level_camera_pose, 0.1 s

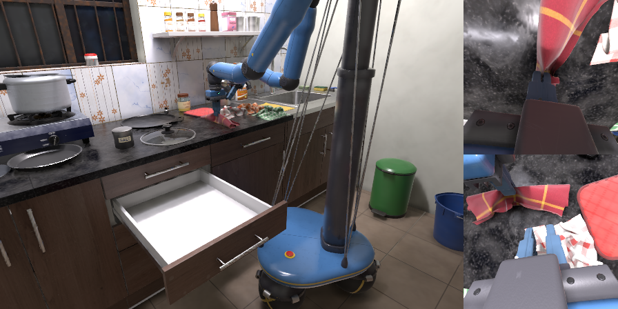R -32 270 1543, -51 73 -45, -66 0 75, 19. L -90 329 1407, 0 100 0, 81 0 59, 2. Base. Camera 1182, -1 37 93, 100 4 0
R492567636449573455434500575019 L478582602500600500581500559002 B500500500

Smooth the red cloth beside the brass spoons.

L479584603499600500580501560004
